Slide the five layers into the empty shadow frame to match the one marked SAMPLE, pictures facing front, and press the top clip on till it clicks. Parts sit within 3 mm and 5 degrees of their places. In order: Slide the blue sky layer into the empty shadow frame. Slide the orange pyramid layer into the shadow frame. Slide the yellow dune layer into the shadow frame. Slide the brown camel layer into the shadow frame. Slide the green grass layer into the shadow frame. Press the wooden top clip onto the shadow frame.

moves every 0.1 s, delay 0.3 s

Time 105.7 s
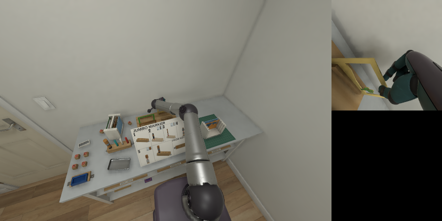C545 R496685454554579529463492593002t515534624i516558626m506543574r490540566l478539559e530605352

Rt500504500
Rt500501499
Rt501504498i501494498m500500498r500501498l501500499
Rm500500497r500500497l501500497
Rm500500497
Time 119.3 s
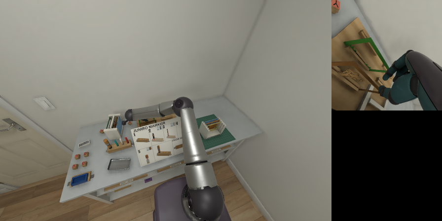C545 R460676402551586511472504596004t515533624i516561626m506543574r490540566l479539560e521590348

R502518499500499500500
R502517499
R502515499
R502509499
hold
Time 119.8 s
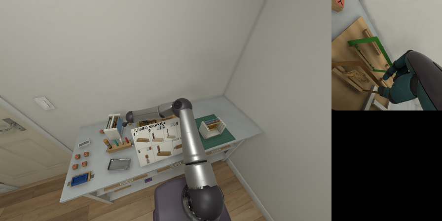C545 R460682402551586511472504596006t515532625i516561626m506543574r490540566l479539560e520593348

hold
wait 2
Rt500507499i501494500
hold
Rt500507500i501494500
Rt499504500i500494500
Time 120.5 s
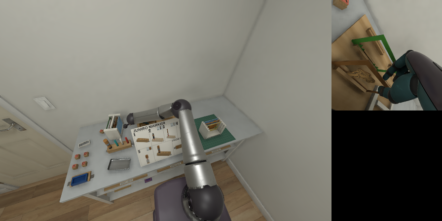C545 R460685402551585512471504596006t515532625i516561626m506543574r490540566l479539560e519595349

Rt499504500i500495499
Rt500503499
Rt501506498i501495498m500500498r500500498l500501498
Rm500500497r500500497l501500497
Rt501506498i501494498m500500497l501500497
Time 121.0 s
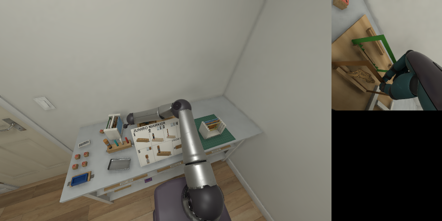C545 R460685402551585512471504596000t515539625i516554626m506543574r490540566l479539560e519595349

Rm500500497r500500497l501500497
Rm500500497r500500497
hold
hold
Rm500500498r499501499l501500501
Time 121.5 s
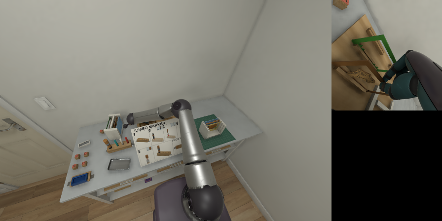C545 R460685402551585512471504596000t515540624i516553626m506544570r490540562l479539556e519595349

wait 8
R502498498
R502496496
R502486496
R502474497
R502458499
R503446499e512473492
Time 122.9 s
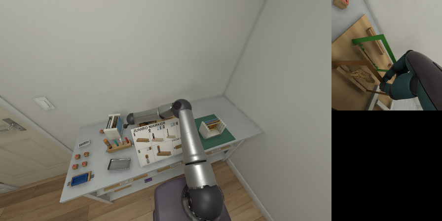C545 R461684402551585512471504596000t515540624i516553626m507544567r490541561l479539556e520594349

R509437500
R516434500
R529438500500501500500
R541446500
R554459501
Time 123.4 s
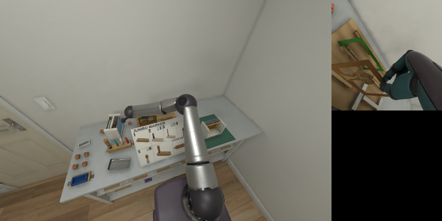C545 R462665402550586512471504596000t515540624i516553626m507544567r490541561l479539556e524585346

R562471501500501500500e551475481
R568484501e553481480
R569492501500501500500e552485479
R571497502500502500500e549486477
R571499501e547487475
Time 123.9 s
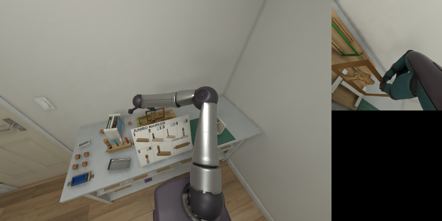C545 R481647402550586512472504596000t515540624i516553626m507544567r490541561l479539556e540570338

R571499501e545488473
R571499501501501500500e544490471
R571499501501501500500e541492470
R571500501e539494469
R571500500501502500500e536494468
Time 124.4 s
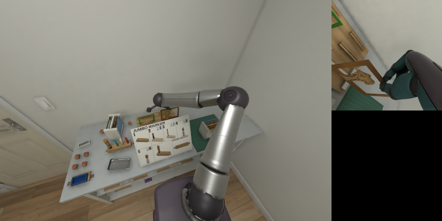C545 R510646403550586511474503596000t515540624i516553626m507544567r490541561l479539556e560564329

R571500498e534495467
R570500496e532496466
R570499493e531497464
R569499491501501500500
R569499488
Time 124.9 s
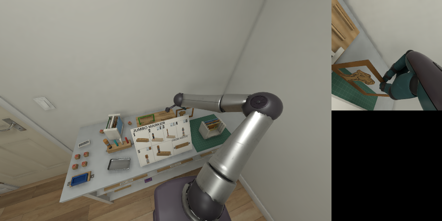C545 R539646404550586511475502597000t515540624i516553626m507544567r490541561l479539556e576561315

R569499485501502500500e524498461
R569500483
R568500480
R567500479500501500500e518500461
R563499479e516502463
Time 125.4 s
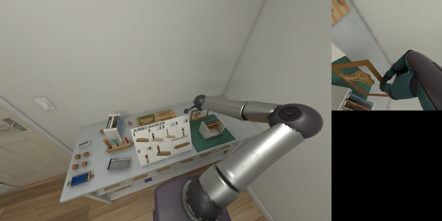C545 R568646400551586511477501597000t515540624i516553626m507544567r490541561l479539556e587559300

R558500481501501500500
R545502485
R532504489501501500500
R517504494
hold
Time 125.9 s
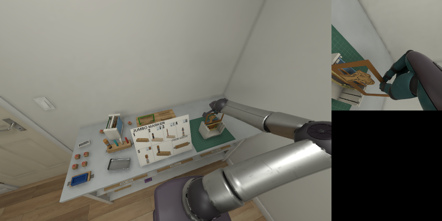C545 R594646392550586511478500598000t515540624i516553626m507544567r490541561l479539556e595560285

hold
hold
hold
hold
hold
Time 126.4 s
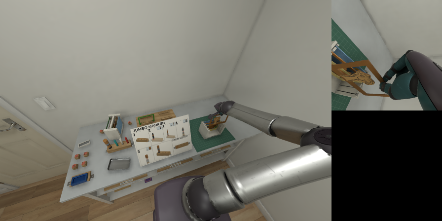C545 R600647391550586511479500598000t515540624i516553626m507544567r490541561l479539556e597561281

R498499499
R497499499
hold
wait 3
R500502498502498501500
R500504497504496502500
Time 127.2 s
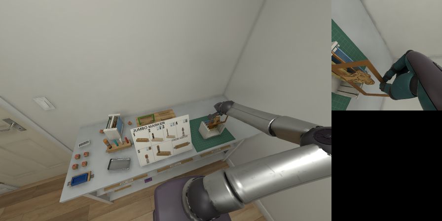C545 R600647391550586511479500598000t515540624i516553626m507544567r490541561l479539556e596561281

R500507497506495502500
R500508497507494503500
R499511497506495502500
R499512497505496502500
R499509498
hold
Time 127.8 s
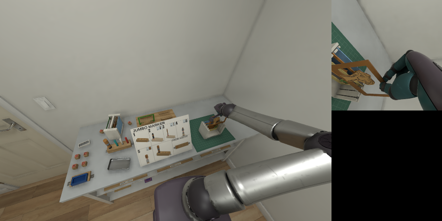C545 R600649390548586518474494596000t515540624i516553626m507544567r490541561l479539556e599563278

hold
R499500499
hold
hold
R499502499
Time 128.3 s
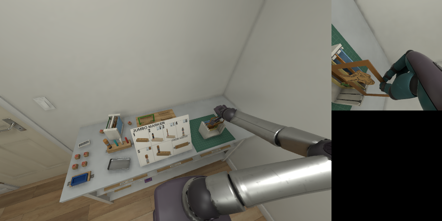C545 R600652390546586524471489595000t515540624i516553626m507544567r490541561l479539556e603568276

R499505499500501499500
R499509499
R499513499
R499520499e515524503
R499529499e519533503
R499536499e521540504
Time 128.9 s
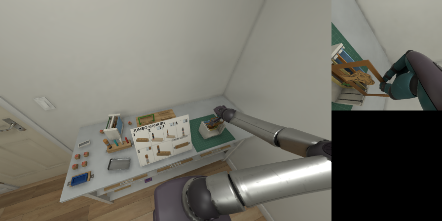C545 R600654390546586523471490595000t515540624i516553626m507544567r490541561l479539556e604569277

R499540499e520543505
R499541499e518544505
R499541499e516544505
R499536499e513540503
R499530499e509532503
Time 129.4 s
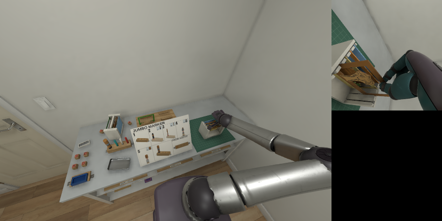C545 R600666390546586523472490595000t515540624i516553626m507544567r490541561l479539556e611582278

R499519499
hold
hold
hold
R500498498t501504499i501496499
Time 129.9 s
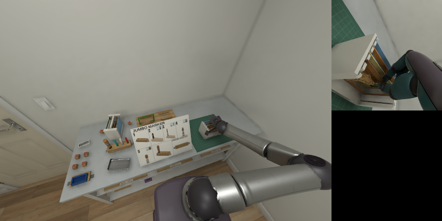C545 R600681390546586523472490595000t515540624i516553626m507544567r490541561l479539556e616597280

R500495497t500501500i500498500
R500485497t500499500i500501500l500500501
R498473498t500497500i500503499l500500501
R494458501t500494500i499505500l501500500e487460499
R488448505t500494500i499507499m500500503r500500502l500500501e482452501
R476447513500499499500i499505499m500500502r500500503l500500502
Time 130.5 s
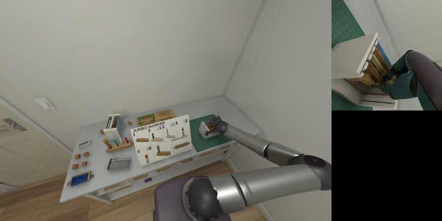C545 R600680390546586523472490595000t515540625i516555627m507544567r490541561l479539556e616596279

R464452521i500502499m500500502r500501503
R452465529500499499500m500500502r500500502l500500502e479475535
R445477533500499499500m500501503r500500502e482490543
R440489534m500500502e483501550
R438495533501499498500m500500502r500500502e481505553
